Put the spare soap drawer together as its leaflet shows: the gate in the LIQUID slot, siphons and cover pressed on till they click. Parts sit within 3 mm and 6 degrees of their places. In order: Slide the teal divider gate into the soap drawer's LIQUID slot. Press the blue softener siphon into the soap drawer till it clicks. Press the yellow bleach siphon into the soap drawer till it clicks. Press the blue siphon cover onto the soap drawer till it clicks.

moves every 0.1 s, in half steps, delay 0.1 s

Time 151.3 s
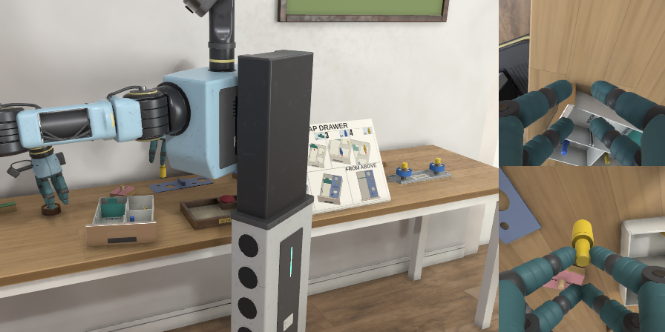C519 R429629645483598500506501400007t519489630i519513631m481505631r481494630e507562671 L380629559513599510441499581014t518515631i519484631m481485631r481515631e390562480

R461502366
R463512372500500500500
R466526385
R477542418
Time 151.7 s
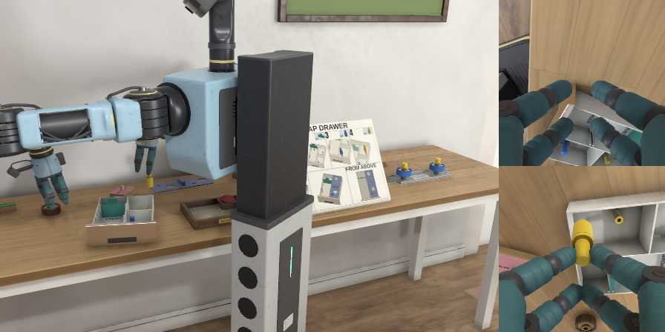C519 R423630625483599501506502400007t519489630i519513631m481505631r481494630e495563668 L379629559513599510441499581014t518515631i519484631m481485631r481515631e390562480

R488550453
R498538482
hold
hold
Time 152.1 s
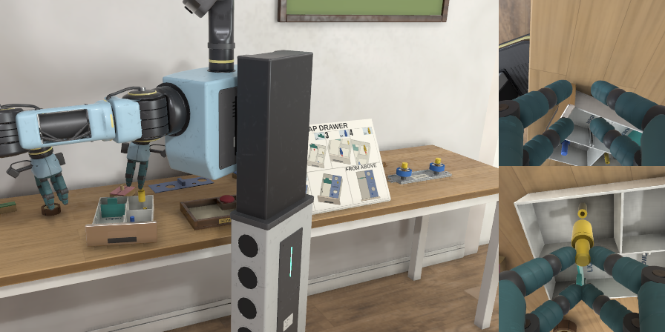C519 R420637614483599501506502400007t519489630i519513631m481505631r481494630e486568663 L379629559513599510441499581014t518515631i519484631m481485631r481515631e390562480

hold
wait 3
R504500502
hold
hold
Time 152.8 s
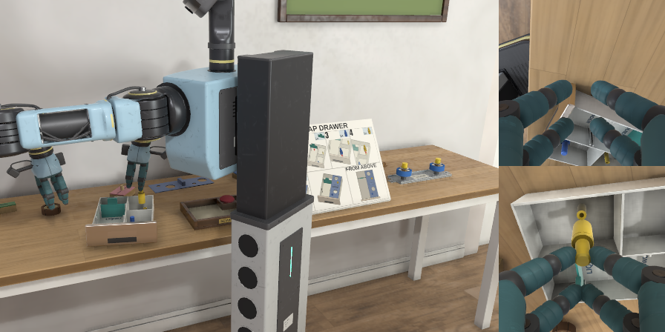C519 R420638614483599500506501400007t519489630i519513631m481505631r481494630e486568663 L379629559513599510441499581014t518515631i519484631m481485631r481515631e390562480

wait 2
R506502503
R508506503
R512508503498500500500
R512510501
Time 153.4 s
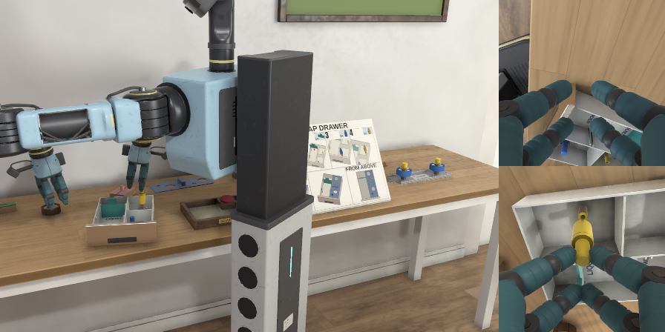C519 R421639614483599500506501400007t519489630i519513631m481505631r481494630e487569663 L379629559513599510441499581014t518515631i519484631m481485631r481515631e390562480

R510510501498500498500
R508512501
R504512500
R504514500
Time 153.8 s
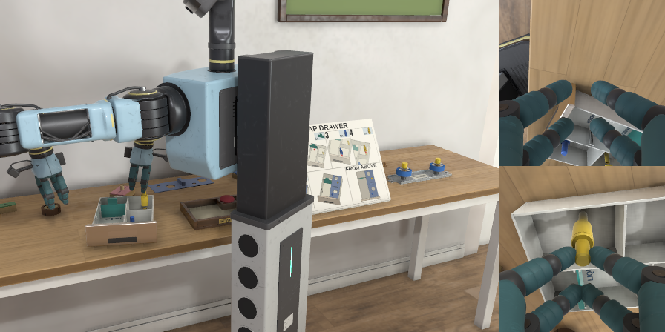C519 R422640614484599499506500400007t519489630i519513631m481505631r481494630e488569663 L379629559513599510441499581014t518515631i519484631m481485631r481515631e390562480

R502514500
R502514500
R502512500
R502512500
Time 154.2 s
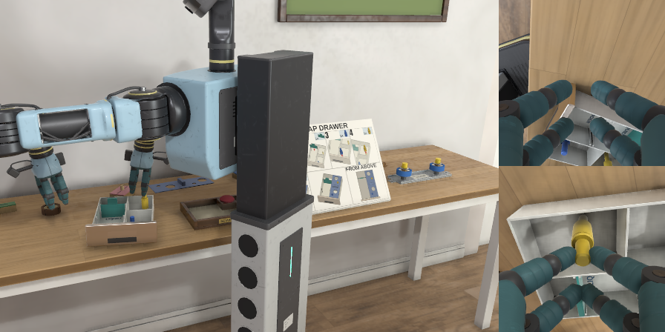C519 R422643614484599499506500400007t519489630i519513631m481505631r481494630e488571663 L379629559513599510441499581014t518515631i519484631m481485631r481515631e390562480

R502510500
hold
hold
R504500500
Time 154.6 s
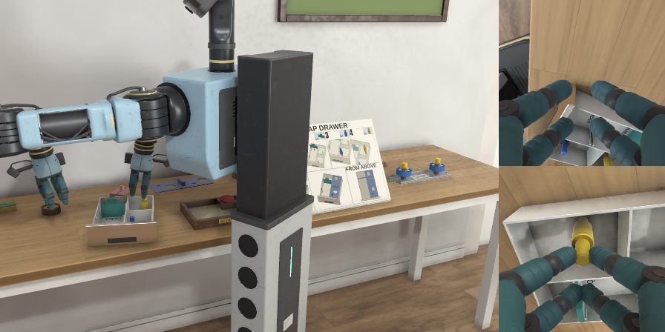C519 R422645614484599499506500400007t519489630i519513631m481505631r481494630e487572663 L379629559513599510441499581014t518515631i519484631m481485631r481515631e390562480

hold
hold
R502510500
R502520500
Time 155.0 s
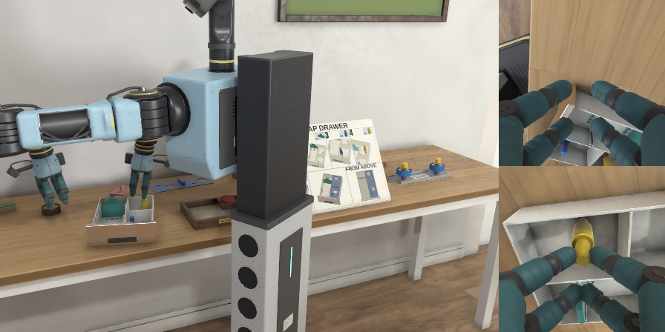C519 R422645614484599499506500400007t519489630i519513631m481505631r481494630e488572663 L379629559513599510441499581014t518515631i519484631m481485631r481515631e390562480

R502526500
R502524500t500508497i500489496m500488495r500511495e496506496
R502516500t500503499i500496499m500496498r500504498
Rt500499500i500501500m500501500r500499500
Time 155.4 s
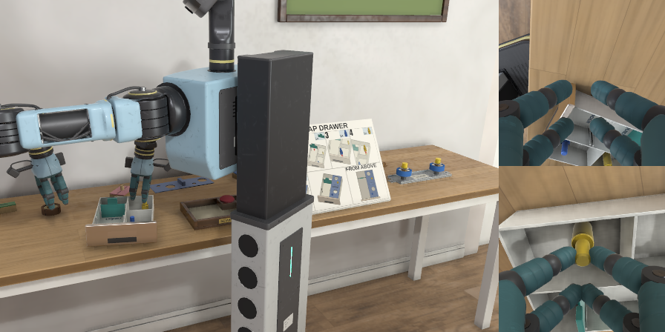C519 R422649614484599499506500400008t519489630i519513631m481505631r481494630e487573662 L379629559513599510441499581014t518515631i519484631m481485631r481515631e390562480

Rt500497500i500503500m500503500r500497500
Rt500495500i500505500m500505500r500495500
hold
Rt500498500i500502500m500508500r500493500
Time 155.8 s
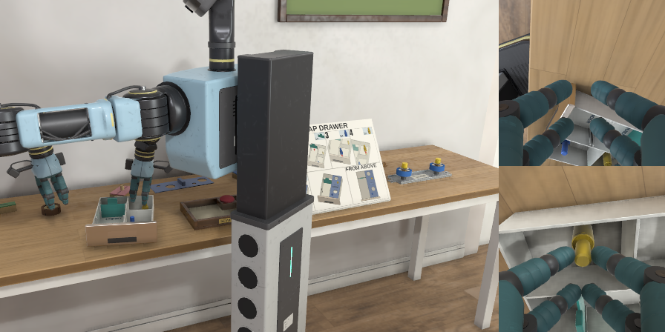C519 R422650614484599499506500400013t519486630i519516631m481508631r481491631e487573662 L379629559513599510441499581014t518515631i519484631m481485631r481515631e390561480

Ri500499500m500507500
R502496500
R502482498r500497500
R502468498498500502500t500504500i500495500m500495500r500504500
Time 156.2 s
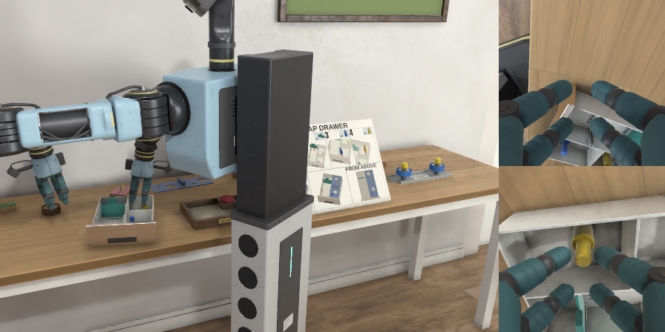C519 R422649614484599499506500400017t519484631i519517631m481516631r481485631e487573662 L379629559513599510441499581014t518515631i519484631m481485631r481515631e390561480

R502470498i500495500m500495500
R502482500i500495500m500495500
Rt500504500i500495500m500495500r500504500
Ri500495500m500495500r500504500
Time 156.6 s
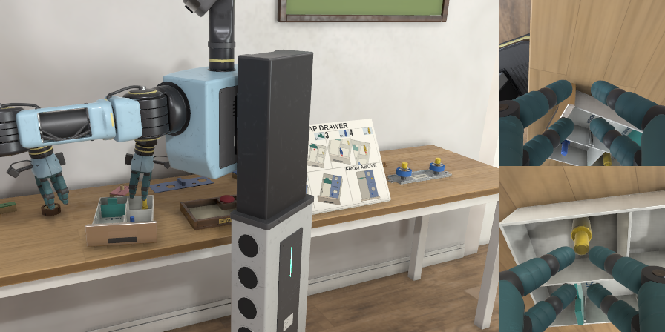C519 R422645614483599499506500400009t519487631i519513631m481512631r481488631e488572663 L379629559513599510441499581014t518515631i519484631m481485631r481515631e390561480

Rt500504500i500495500m500495500r500504500
Rt500504500i500495500m500495500r500504500
Rt500504500i500495500r500504500
R502502500t500504500r500504500
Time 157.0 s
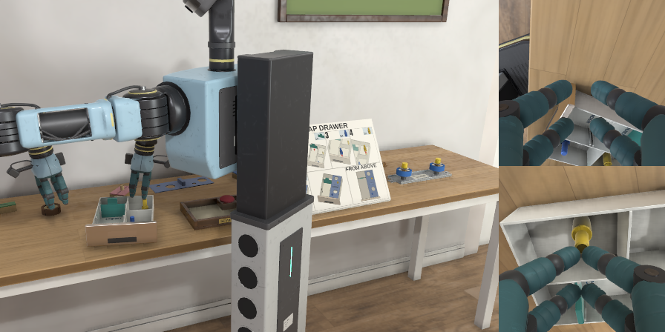C519 R422645614483599498506499400000t519492631i519507631m481507631r481492631e488571663 L379629559513599510441499581014t518515631i519484631m481485631r481515631e390561480

R502510500t500502499i500496498m500495498r500504498
R502518500t500503498i500493497m500493497r500506497
R502524500r500506497
R502530500t500507497i500489495m500487494r500511495
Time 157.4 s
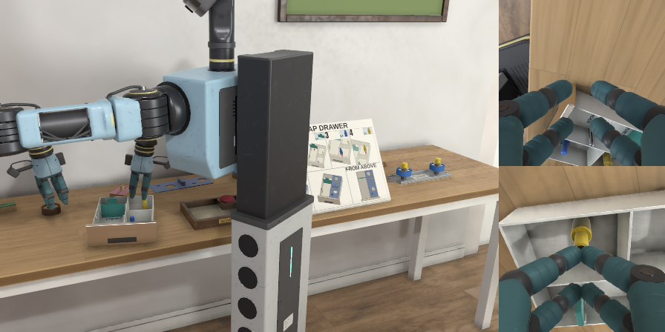C519 R422646614483599498506499400000t519493631i519505631m481506632r481493631e488572663 L380629559513599510441499581014t518515631i519484631m481485631r481515631e390561480

Rt500511496i500484492m500482491r500517492
R502526504t500511496
R502512504500500500500t500507497i500490495m500489494r500511494
R502498504t500499500i500501499m500501498r500500498
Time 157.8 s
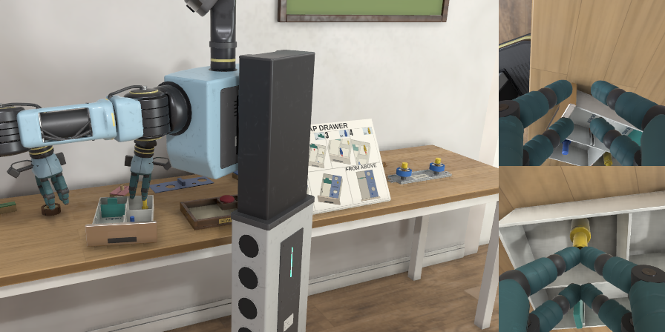C519 R422647614484599499506500400000t519493630i519505630m481504631r481494631e487572662 L380629559513599510441499581014t518515631i519484631m481485631r481515631e390561480

R502496504t500493501i500509501m500510500r500492500
R504494502t500491501i500510501m500510500
Rt500493501i500510502r500493501
R504496498i500506501
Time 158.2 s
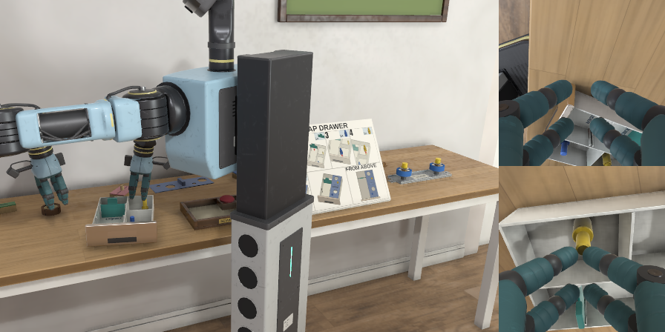C519 R422647614484599499506500400007t519488631i519511630m481511631r481489631e487572662 L379630559513599510441500581014t518515631i519484631m481485631r481515631e390562480

Ri500502500
hold
R503490508500502500500t500494500i500505500m500506500r500494500
R508470521500508500500
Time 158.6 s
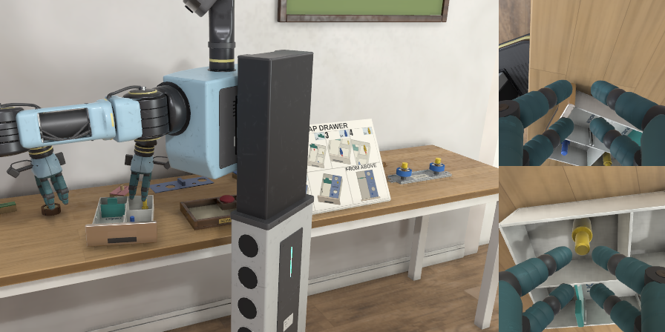C519 R422646614484599499506500400015t519485631i519516631m481515631r481485631e488572663 L379629559513599510441499581014t518515631i519484631m481485631r481515631e390561480

R518462548500520498500
R529470581499536494500m500503500
R539484608499546492500e562480529
R544494622499554492500e568482528
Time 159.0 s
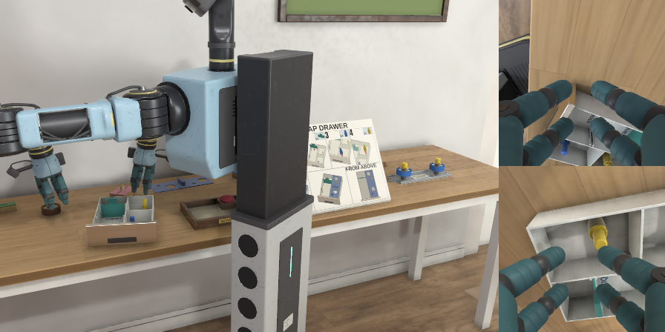C519 R424641621485599500496500400025t519479631i519521631m481520631r481480631e493570666 L379629559513599510441499581014t518515631i519484631m481485631r481515631e390561480

R545500626499554492500
R545502628499556492500
R545502628499556492500
R545502628497556494500
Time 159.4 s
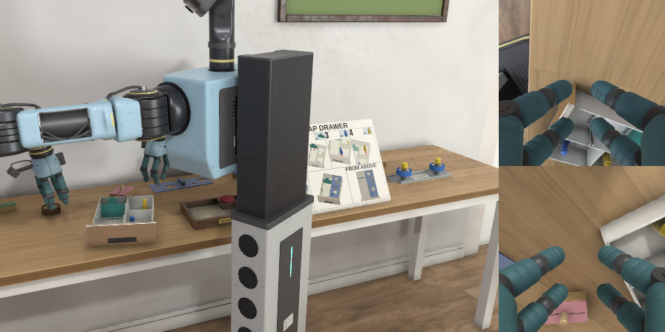C519 R431641643490599503465499406026t519479631i519521631m481521631r481479631e505567670 L380629559513599510441499581014t518515631i519484631m481485631r481515631e390561480

R545502628497556494500
R545502628497556494500
R543500626497554494500e532494503
R544500624495554494500e524492502
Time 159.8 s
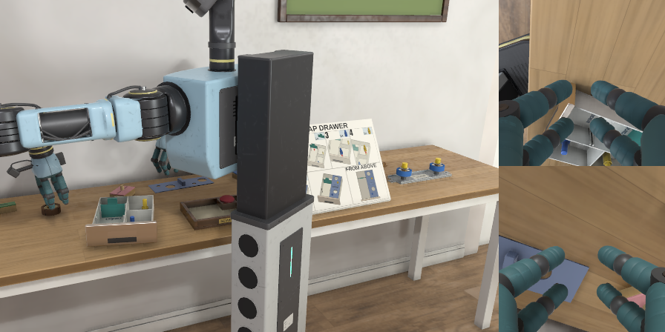C519 R439641665495600503436499423026t519479631i519521631m481521631r481479631e515567672 L380629559513599510441499581014t518515631i519484631m481485631r481515631e390561480

R539500612496548496500
R532500591496540496500
R523500562498528498500
hold
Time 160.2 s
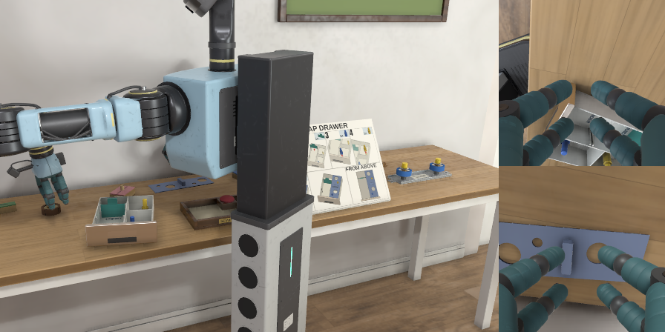C519 R445642685499600500416499445026t519479631i519521631m481521631r481479631e519566672 L380629559513599510441499581014t518515631i519484631m481485631r481515631e390561480

hold
R502498500
hold
hold
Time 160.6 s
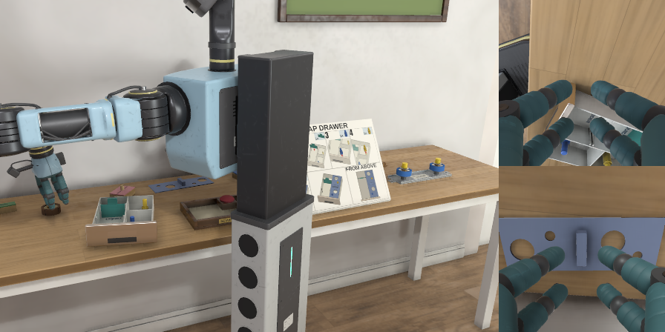C519 R446642689499600500413499451026t519479631i519521631m481521631r481479631e519566672 L380629559513599510441499581014t518515631i519484631m481485631r481515631e390561480

hold
hold
R500500498
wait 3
R500522500
R497548506
R495578510500502498500
R495594512t500505500i500494500m500495500r500505500
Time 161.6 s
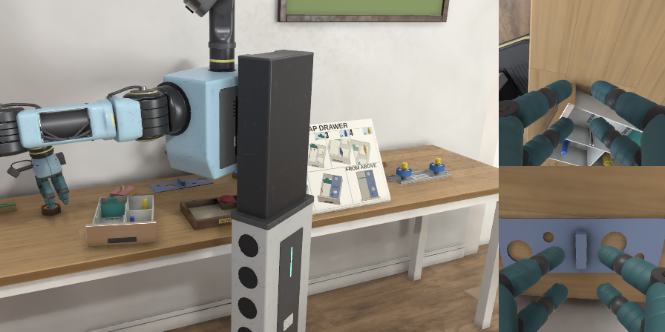C519 R446645689499600500413499451026t519479631i519521631m481521631r481479631e518567672 L380629559513599510441499581014t518515631i519484631m481485631r481515631e390561480

R497588508
R500570504t500505500m500495500r500505500
R502542500t500505500i500494500m500495500r500505500
Rt500505500i500494500m500495500r500505500
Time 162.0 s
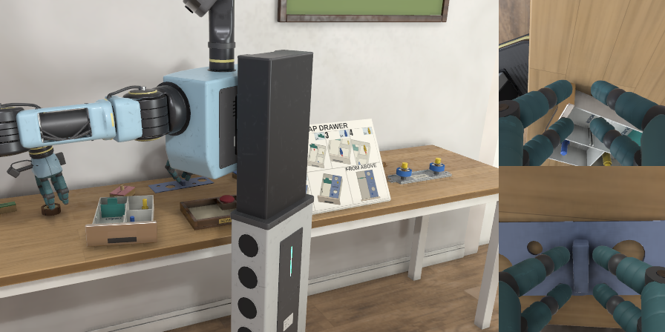C519 R445660691501600499412500452016t519483631i519516631m481517631r481484631e512574671 L379629559513599510441499581014t518515631i519484631m481485631r481515631e390561480

Rt500505500i500494500m500495500r500505500
Rt500500499i500499500m500495500r500501500
Rt500507497i500489495m500490496r500510496
Rt500518491i500472484m500473485r500528485
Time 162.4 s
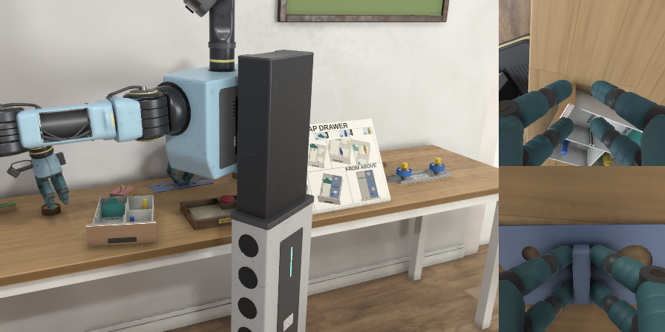C519 R445662691500600500412500452010t519486631i519513632m481513632r481486632e511575670 L380629559513599510441499581014t518515631i519484631m481485631r481515631e390561480

Rt500528483i500460470m500461471r500540470
Rt500530481i500458466m500459467r500542466
R502486500t500529482i500458467m500460468r500542467e500488502
R502464498r500541468
R500432498
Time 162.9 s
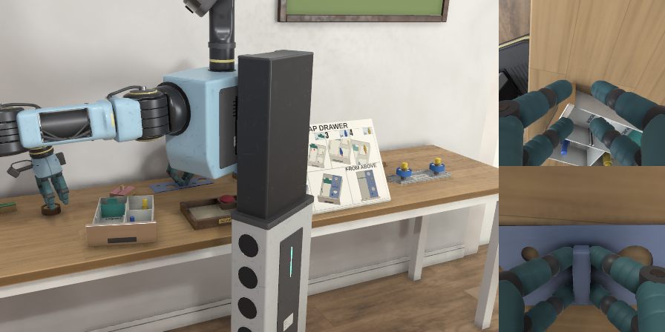C519 R445662691500600500412500452007t519488630i519511631m481511631r481488631e512575670 L380629559513599510441499581014t518515631i519484631m481485631r481515631e390562480

R500402496
R496394480500492500500
R490406451500480500500
R483434422500470500500
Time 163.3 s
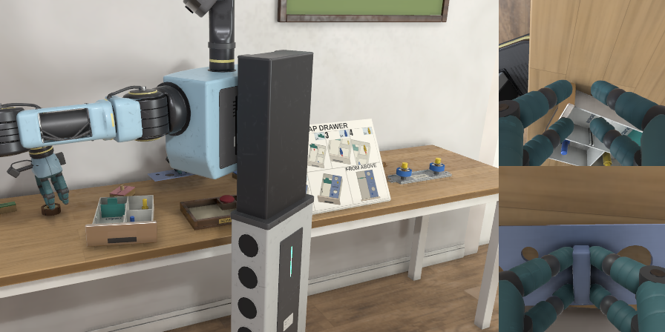C519 R445648690500600500413500451007t519488630i519511631m481511631r481488631e516569672 L380629559513599510441499581014t518515631i519484631m481485631r481515631e390562480

R476464402500462500500e490484501
R473486393500458500500
R471500389498456500500
R472504387498454500500
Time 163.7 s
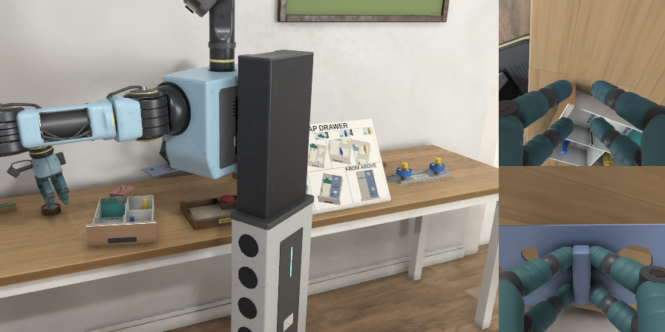C519 R441640673500600501427500432007t519488630i519511631m481511631r481488631e514566672 L380629559513599510441499581014t518515631i519484631m481485631r481515631e390561480

R472504387498454500500
R472502387500456500500
R474502387500456500500e445504489
R474502387498456500500e443504487
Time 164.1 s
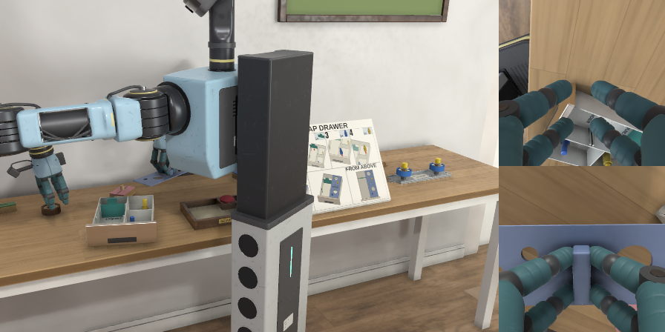C519 R436641657500600501445500417007t519488630i519511631m481511631r481488631e509567671 L380629559513599510441499581014t518515631i519484631m481485631r481515631e390561480

R474504387498456500500e435504482
R473504389498456500500
R473502389500456500500
R473502389500456500500
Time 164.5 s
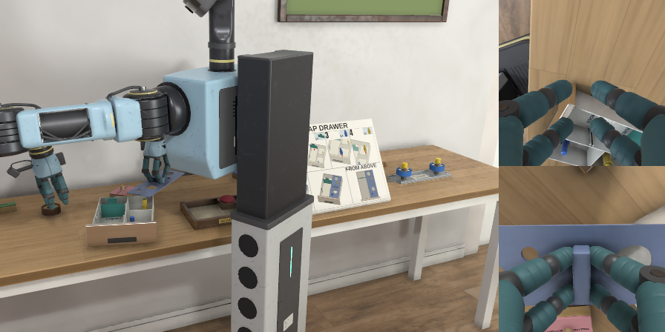C519 R432642637500600500468500405007t519488630i519511631m481511631r481488631e499568669 L380629559513599510441499581014t518515631i519484631m481485631r481515631e390562480

R473502389500456500500
R473504389498456502500
R475504393498456502500t500528483
R478502404498462500500e436508454
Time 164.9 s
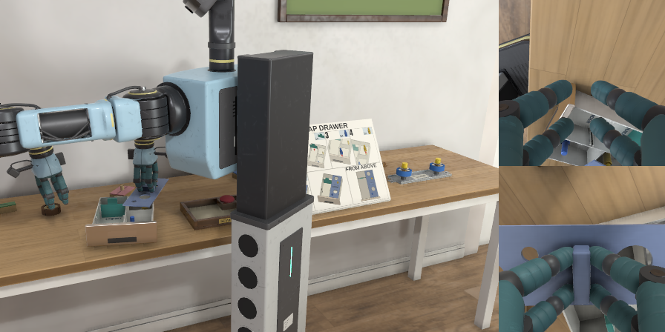C519 R427642618501600501494501400007t519488630i519511631m481511631r481488631e486570662 L379629559513599510441499581014t518515631i519484631m481485631r481515631e390562480

R483500420498468500500e445500459
R489500445500478500500e462498471
R494500471
hold
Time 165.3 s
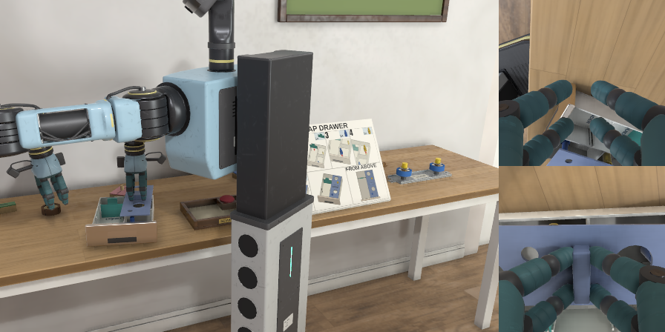C519 R423643603501600501516500401007t519488630i519511631m481511631r481488631e476570654 L379629559513599510441499581014t518515631i519484631m481485631r481515631e390562480

hold
R502498500498500502500
hold
hold
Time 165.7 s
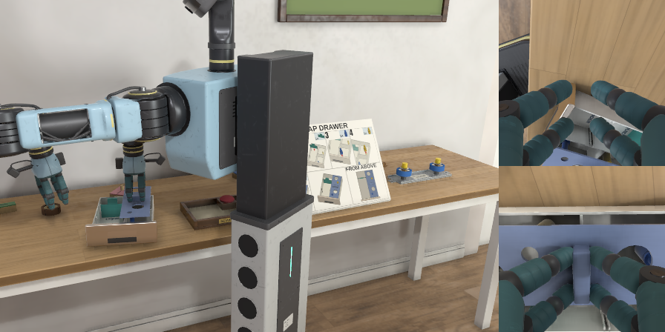C519 R423643602500600500517500401007t519488630i519511631m481511631r481488631e476570655 L379629559513599510441499581014t518515631i519484631m481485631r481515631e390562480

R504500500
R506502501
R510506501
R512508501
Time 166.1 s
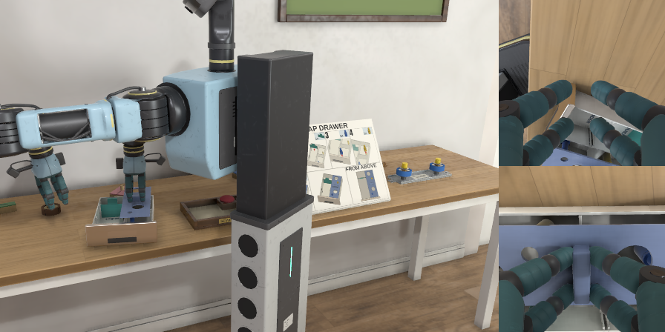C519 R423643602500600500517500401007t519488630i519511631m481511631r481488631e476571655 L379629559513599510441499581014t518515631i519484631m481485631r481515631e390562480

R512510503
R508510503
R504512502t500527484m500460467r500541467
R502514500
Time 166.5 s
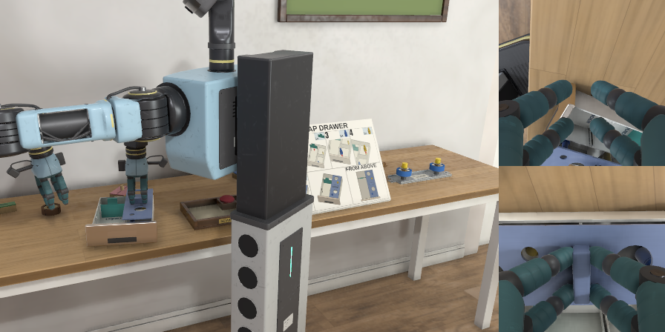C519 R425645602500600500517500401007t519488630i519511631m481511631r481488631e477571655 L379629559513599510441499581014t518515631i519484631m481485631r481515631e390562480

R502514500
R504514500
R504510500
R502506500
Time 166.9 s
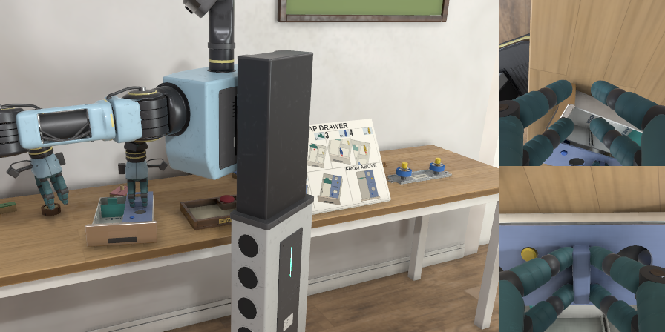C519 R425648602500600500517500401007t519488630i519511631m481511631r481488631e477573655 L379629559513599510441499581014t518515631i519484631m481485631r481515631e390562480

R502502500
hold
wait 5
R504498502
hold
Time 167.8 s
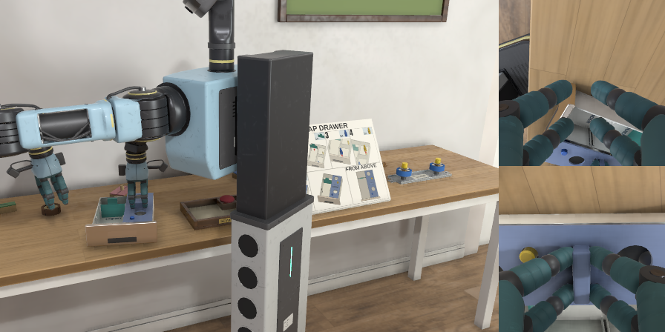C519 R425648602500600500517500401007t519488630i519511631m481511631r481488631e477573655 L379629559513599510441499581014t518515631i519484631m481485631r481515631e390562480

hold
hold
R502500500
R502504500
R502508500
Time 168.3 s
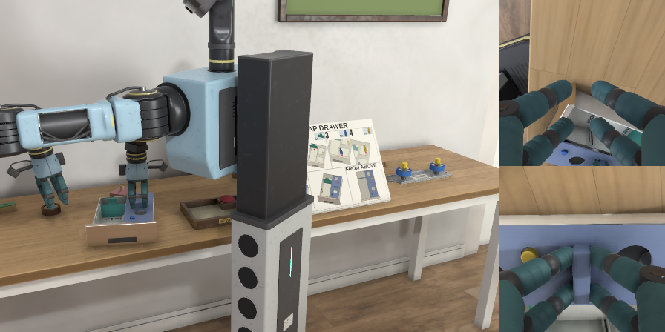C519 R425648603500600500517500401007t519488630i519511631m481511631r481488631e477573655 L379629559513599510441499581014t518515631i519484631m481485631r481515631e390562480

R502512500
R502512500
R502512500
R502516500
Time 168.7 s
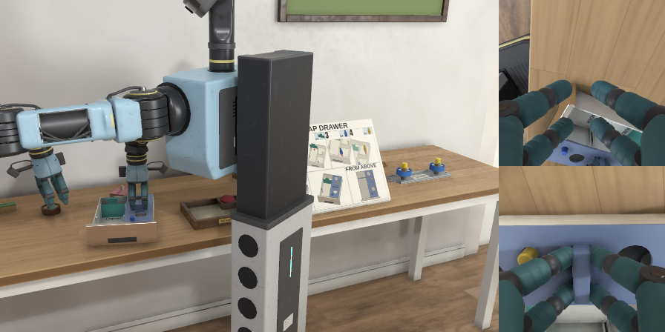C519 R425650603500600500517500401007t519488630i519511631m481511630r481488630e477574655 L380629559513599510441499581014t518515631i519484631m481485631r481515631e390562480

R502522500
R504524500t500528482m500460468r500541468
R504530500
R500500502
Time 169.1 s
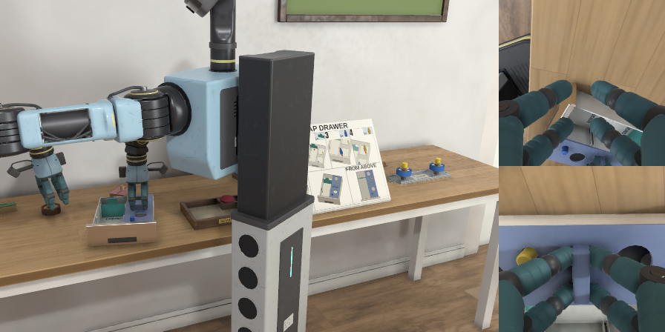C519 R425650602500600500516500401007t518488630i519511630m481511630r481488630e477574654 L380629559513599510441499581014t518515631i519484631m481485631r481515631e390562480

R502500502
hold
hold
hold
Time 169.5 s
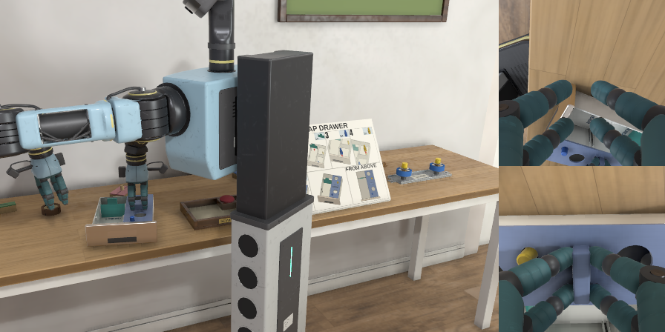C519 R424650603500600500517500401007t518488630i519511630m481511630r481488630e477574655 L379630559513599510441500581014t518515631i519484631m481485631r481515631e390562480

hold
Rt500526485i500462472m500463472r500538472
R504500500t500513494i500480490m500481490r500520490
Rt500499500i500501500m500501500r500499500
Rt500497500i500503500m500502500r500497500
Rt500497500i500503500m500503500r500497500
R504502500
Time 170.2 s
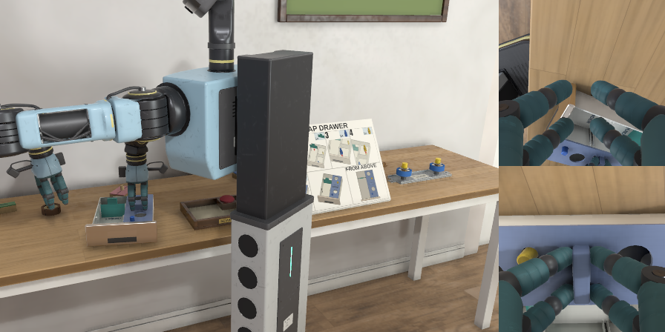C519 R424650603500600500517500401011t518486630i519513631m481513631r481486631e477574655 L379629559513599510441499581014t518515631i519484631m481485631r481515631e390562480

hold
Rt500501500r500499500
hold
Ri500501500m500501500
Rr500499500
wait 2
R504478500t500492500i500512500m500511500r500489500
R508454503t500476500i500527500m500527500r500473500
R519426512t500471500i500529500m500529500r500472500
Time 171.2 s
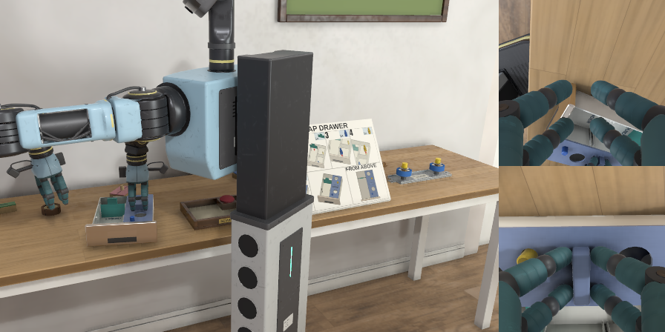C519 R425650603500600500517500401016t518484630i519516630m481516630r481483630e477574655 L379629559513599510441499581014t518515631i519484631m481485631r481515631e390562480

R534412523t500480500i500520500m500520500r500480500
R551408537t500491500i500509500m500509500r500491500
R562412546
R568418548e567454542
